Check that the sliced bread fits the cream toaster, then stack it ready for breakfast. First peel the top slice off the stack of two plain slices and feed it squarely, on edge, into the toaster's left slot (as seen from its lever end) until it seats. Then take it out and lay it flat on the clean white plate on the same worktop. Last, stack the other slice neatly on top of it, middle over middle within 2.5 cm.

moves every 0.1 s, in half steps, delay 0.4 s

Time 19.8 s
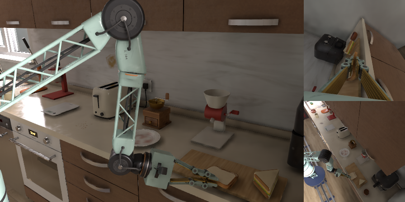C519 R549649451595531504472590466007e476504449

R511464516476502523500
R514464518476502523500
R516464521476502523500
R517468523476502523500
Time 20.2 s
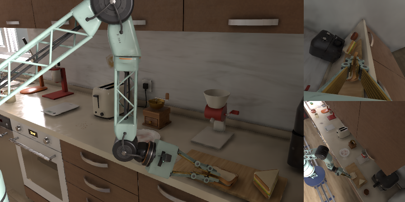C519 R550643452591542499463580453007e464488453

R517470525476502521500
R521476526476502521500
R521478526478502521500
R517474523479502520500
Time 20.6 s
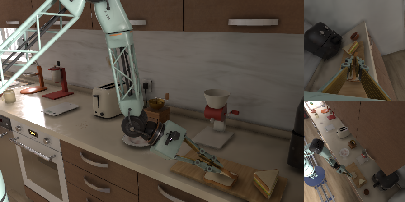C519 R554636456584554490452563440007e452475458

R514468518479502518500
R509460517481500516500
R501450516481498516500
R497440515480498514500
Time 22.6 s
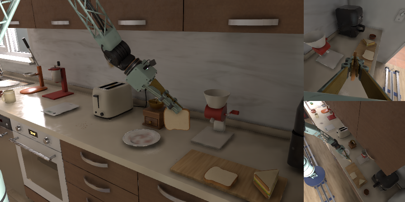C519 R517596512572569489476510403007e398444477

R425478576499478504500
R425478578498478502500
R423482578498478502500
R423482578498478502500
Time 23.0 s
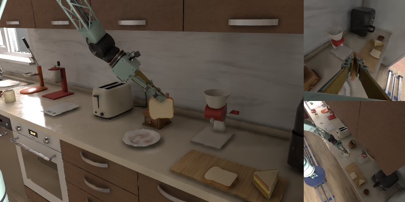C519 R501590529573569498491507401007e385439478

R422484578498478502500
R422486578498476502500
R422488578498476502500
R421490576501478504500
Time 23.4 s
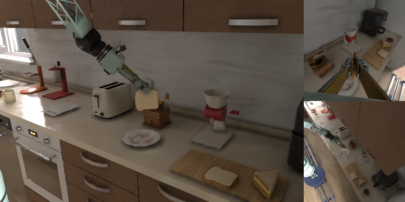C519 R484585546572569508507504400007e375437479

R421492576501478504500
R421492576500478502500
R419494577500478502500
R419498577500478502500
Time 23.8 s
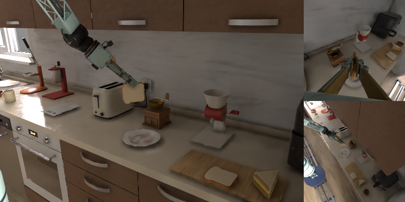C519 R467582563570570518523502403007e367435480

R419498577500478502500
R417498577500478502500
R417500575500478502500
R419500575502478502500
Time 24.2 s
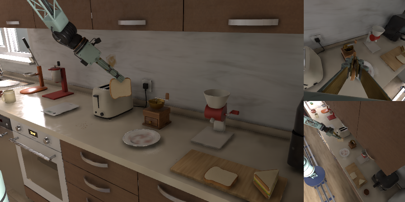C519 R449580580566570527537501407007e360435483

R419498577502478502500
R419498577500478502500
R422498580500478502500
R427498585502478502500
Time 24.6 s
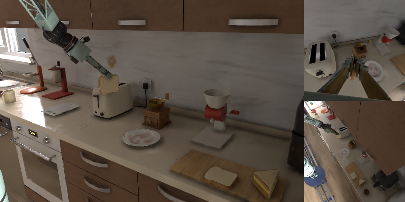C519 R431580596561570536550500413007e354436488

R441500593502476500500
R458498598500476502500
R478498598502480502500
R500498596502482502500
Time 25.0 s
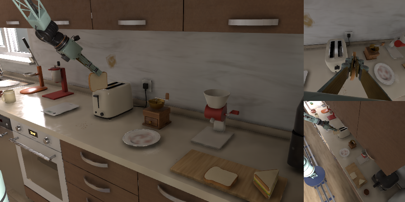C519 R413579613556571544562500422006e349438494

R518500590504484501500
R533498587504486501500
R542498581504486499500
R549498576504488499500
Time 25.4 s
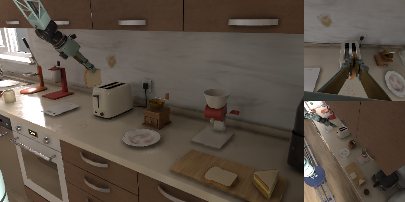C519 R405579634549571550573499431006e350443504

R549498564504492499500
R540498549504494499500
R526496530
R515498513
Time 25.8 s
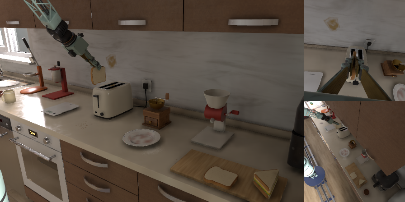C519 R412579652543572554579499438006e356450514

hold
hold
hold
R502500500502500500500
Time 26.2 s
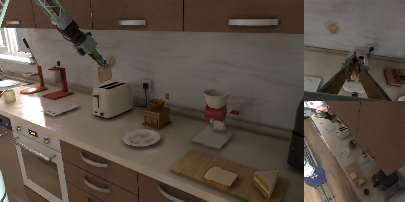C519 R418579661541572556581500441006e360453518

hold
hold
hold
R508514511500506500500
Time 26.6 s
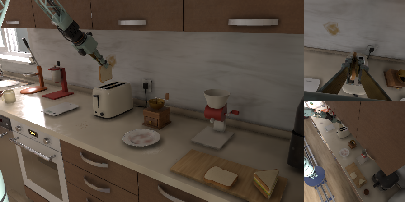C519 R419579662542571557581500441006e360453518

R514530518500512500500
R512542518500510500500
R506538509500506498500
R504538501
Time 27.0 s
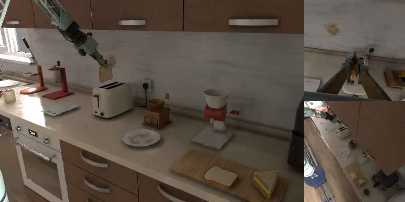C519 R419579662542571557580500441006e360454520

R502546502
R500550500502500500500
R500550500
R500548500
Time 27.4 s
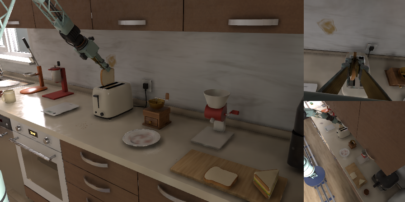C519 R421587665545571554577500436006e361459526

R500540500
R498528498
R500522500500500500540
R500512500500500500540
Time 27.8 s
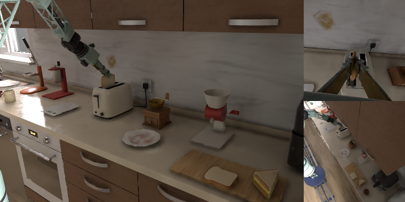C519 R421598665546570554577500436006e362463531

R500502500500500500540
R500498500500500500540
R500500500498500500539
hold
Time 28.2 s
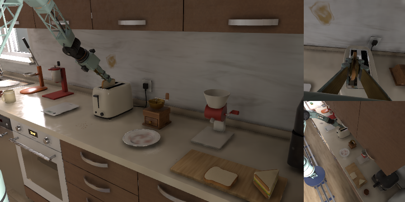C519 R421604665546570554577500436006e362465534

hold
hold
hold
hold
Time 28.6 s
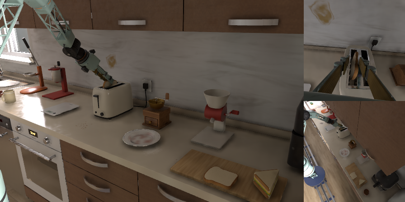C519 R421604665546571554577500436057e362465534

R500500500500500500490
R500502500500500500460
R500502500500500500460
R500502500500500500460
R500500500500500500465
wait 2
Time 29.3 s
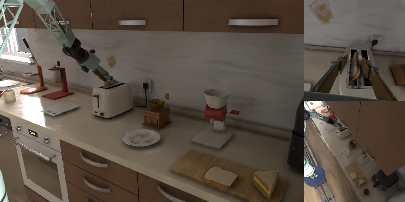C519 R421605665546571554577499436050e362465534

hold
hold
hold
hold
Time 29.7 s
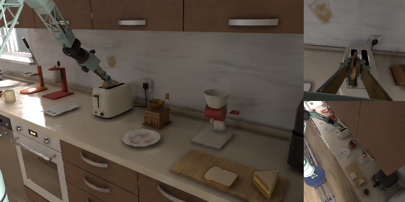C519 R421605665546571554577499436007e362465534

hold
R500482500
R500460500
R500442498
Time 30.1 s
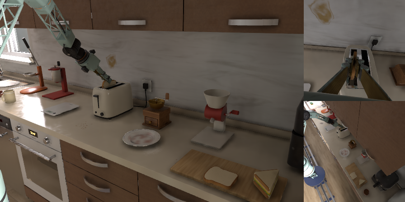C519 R421605665546571554577499436006e362465534

R500436498
R502424500
R501414496500502500500
R508428476502510502500
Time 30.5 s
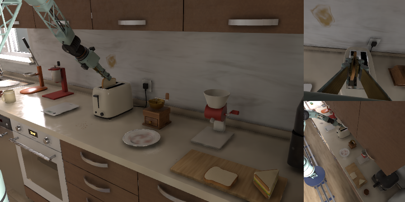C519 R421597665546571554577500436006e361462530

R516450454502520502500
R527474438502530500500
R530496425502536500500
R531504421502540500500
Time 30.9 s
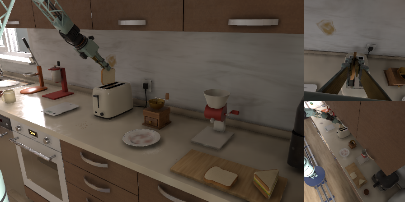C519 R422580662547571553575500433006e359455522

R531504419500540500500
R531504421500540500500
R533506418500542500500
R531504419500542500500
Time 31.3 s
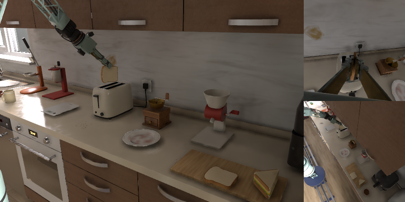C519 R428577647558570543557503418006e357451516

R533506418500540500500
R537512417500540500500
R543518416502540500500
R549530417504540499500
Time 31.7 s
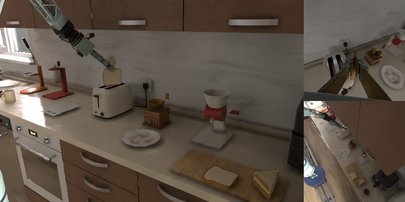C519 R434578629566570526531506405006e357449514

R555538416504540499500
R560548419506538497500
R562552423507534497500
R563556425507532497500
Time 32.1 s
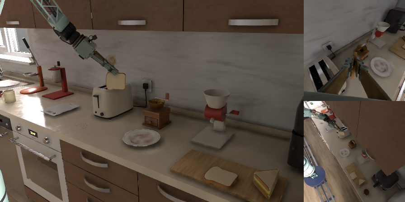C519 R443581611571570510504510401006e360449513

R566560428507530495500
R564562431507528495500
R564560429509528496500
R564560429509528496500
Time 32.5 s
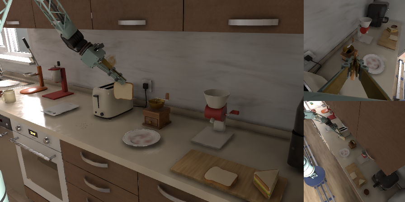C519 R456592594572569496479517404006e367453516

R564560431507528497500
R559556436507526497500
R552548441507522497500
R540536454506518497500
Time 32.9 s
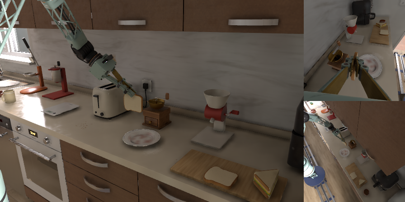C519 R471606578572568486460524411006e378458520

R527526470504512497500
R513514485502506498500
R503504495
hold
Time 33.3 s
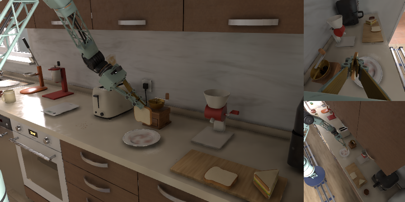C519 R482616566570568478446530421006e389464523

hold
hold
hold
hold
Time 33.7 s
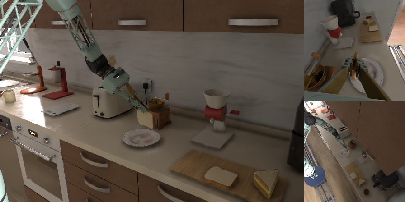C519 R484618564570567476444531423006e390466523

hold
hold
hold
hold
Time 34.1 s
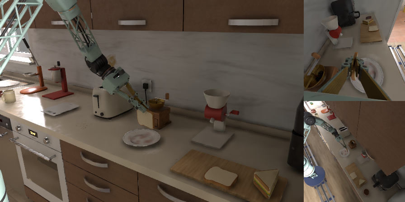C519 R484618564570567476444531423006e390466524

hold
R499520496507500495500
R497540493515500491500
R497552493518500488500
